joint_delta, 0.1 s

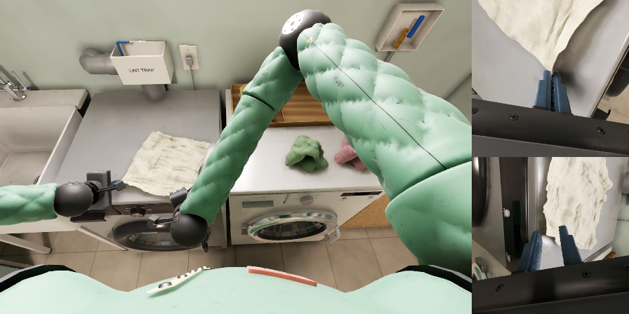R joints 86 -7 -135 127 -164 89 42, 426 182 43, 68 31 -67, 61 28 74, 26. L joints 73 83 -125 135 0 -51 4, 484 419 25, 61 0 -79, -79 0 -61, 2. Torso joints 826. Base. Head 0 56. Camera 132 8 723, 55 0 -83, 0 -100 0

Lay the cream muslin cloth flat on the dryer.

R505493488480500476510500 L499499500499497500503498 T501 B500500500
